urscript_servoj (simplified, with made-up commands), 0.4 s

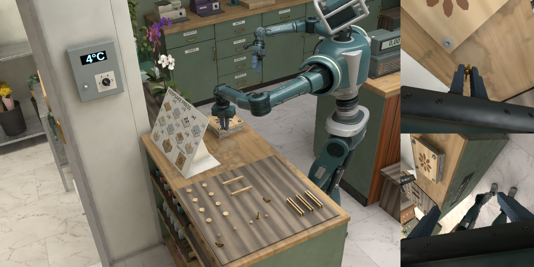R joints 92 34 -95 74 -54 74 -159, 526 -93 1070, -16 55 -82, 19 -80 -57, 110. L joints 77 66 -88 94 85 -80 130, 458 372 955, -1 -2 -100, -98 -18 1, 13. Torso joints 473. Base. Camera -494 1814 2034, 51 -67 -54, -82 -56 -9
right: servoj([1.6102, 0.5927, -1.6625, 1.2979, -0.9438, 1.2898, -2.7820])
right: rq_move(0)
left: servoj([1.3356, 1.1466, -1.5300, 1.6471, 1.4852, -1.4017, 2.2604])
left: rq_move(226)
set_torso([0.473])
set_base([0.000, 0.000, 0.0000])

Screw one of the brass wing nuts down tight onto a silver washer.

right: servoj([1.6121, 0.5926, -1.6611, 1.2968, -0.9419, 1.2928, -2.7816])
left: servoj([1.3727, 0.9954, -1.5341, 1.4792, 1.4740, -1.4247, 2.3085])
left: rq_move(255)
set_torso([0.471])
